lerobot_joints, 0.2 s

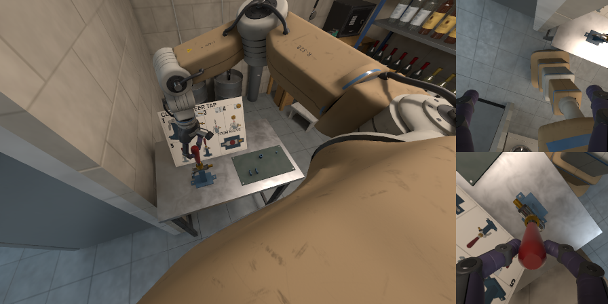R joints 100 16 -112 89 -70 10 50, 413 -174 260, 0 0 -100, -39 92 0, 22, tips 0 -19 145, 0 20 146. L joints 159 3 -145 78 -75 75 -133, 372 222 614, 0 0 -100, 0 -100 0, 126, tips 0 75 146, 0 -74 147. Torso joints 725. Base. Head -40 54. Camera 71 -48 735, 44 -38 -81, -65 -76 0
{"right_j1.pos": 99.9, "right_j2.pos": 16.2, "right_j3.pos": -112.4, "right_j4.pos": 89.0, "right_j5.pos": -70.5, "right_j6.pos": 9.7, "right_j7.pos": 50.0, "right_grip.pos": 18, "right_thumb_x.pos": 0.0, "right_thumb_y.pos": -19.4, "right_thumb_z.pos": 145.2, "right_index_x.pos": 0.0, "right_index_y.pos": 19.6, "right_index_z.pos": 146.0, "left_j1.pos": 159.2, "left_j2.pos": 3.0, "left_j3.pos": -145.4, "left_j4.pos": 77.9, "left_j5.pos": -75.1, "left_j6.pos": 75.5, "left_j7.pos": -132.6, "left_grip.pos": 100, "left_thumb_x.pos": 0.0, "left_thumb_y.pos": 74.5, "left_thumb_z.pos": 146.0, "left_index_x.pos": 0.0, "left_index_y.pos": -74.0, "left_index_z.pos": 146.5, "t1.pos": 725.3, "forward.pos": 0.0, "left.pos": 0.0, "turn_left.pos": 0.0, "pan.pos": -40.2, "tilt.pos": 54.3}

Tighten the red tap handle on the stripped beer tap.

{"right_j1.pos": 100.0, "right_j2.pos": 16.2, "right_j3.pos": -112.5, "right_j4.pos": 88.8, "right_j5.pos": -70.4, "right_j6.pos": 10.0, "right_j7.pos": 75.8, "right_grip.pos": 6, "right_thumb_x.pos": 0.0, "right_thumb_y.pos": 4.5, "right_thumb_z.pos": 133.8, "right_index_x.pos": 0.0, "right_index_y.pos": -15.8, "right_index_z.pos": 127.4, "left_j1.pos": 159.1, "left_j2.pos": 2.9, "left_j3.pos": -145.5, "left_j4.pos": 77.7, "left_j5.pos": -75.1, "left_j6.pos": 75.6, "left_j7.pos": -132.7, "left_grip.pos": 100, "left_thumb_x.pos": 0.0, "left_thumb_y.pos": 74.5, "left_thumb_z.pos": 146.0, "left_index_x.pos": 0.0, "left_index_y.pos": -74.0, "left_index_z.pos": 146.5, "t1.pos": 725.1, "forward.pos": 0.2, "left.pos": 0.1, "turn_left.pos": 0.0, "pan.pos": -40.2, "tilt.pos": 54.3}
